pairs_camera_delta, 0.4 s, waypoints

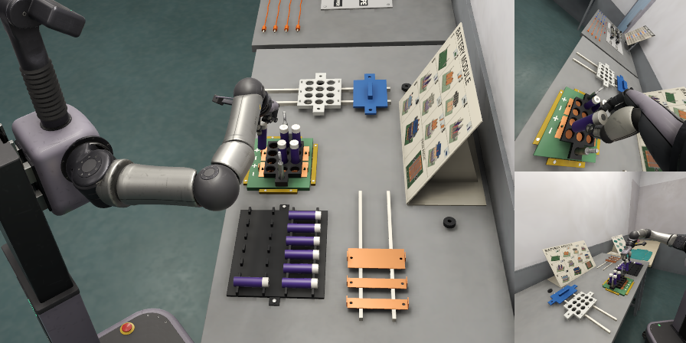R 13 -109 1759, -3 73 69, 48 -59 65, 9, tips 13 25 104, 13 55 105, 6 38 53, -8 36 47. Base. Camera 1263, -9 -74 -67

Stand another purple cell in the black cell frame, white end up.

position x=+15 y=-68 z=+61 rotation rx=-1.7 ry=+8.8 rz=-0.4 grip=-9 thumb thumb_x=+1 thumb_y=+9 thumb_z=-3 index index_x=+1 index_y=-10 index_z=-3 middle middle_x=+0 middle_y=+0 middle_z=+0 ring ring_x=+0 ring_y=-1 ring_z=+1 | base forward=+0 left=+0 turn_left=+0.0
